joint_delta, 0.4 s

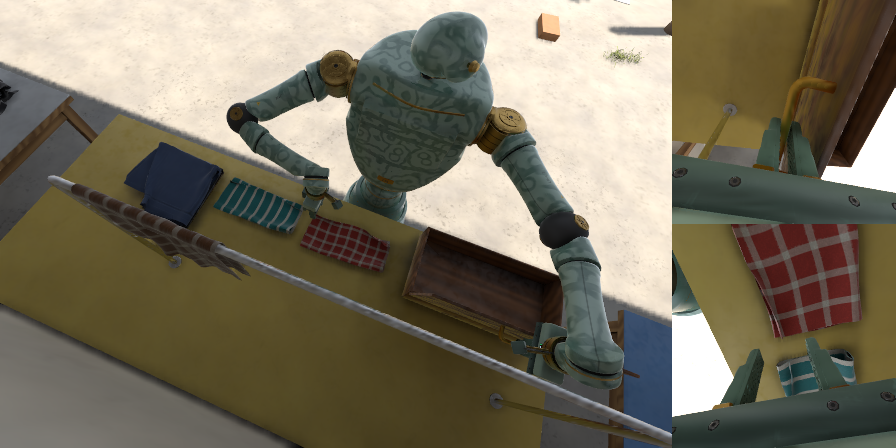R joints 70 52 -90 130 96 -102 22, 329 -189 94, 0 1 -100, 100 -1 0, 50. L joints 99 41 -73 42 136 -146 -31, 564 454 312, -13 0 -99, -99 -1 13, 10. Torso joints 353. Base. Camera 771 2 1073, -39 -10 -92, -38 92 6

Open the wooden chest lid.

R500500501498501501498500 L502471504450475505478490 B500500500
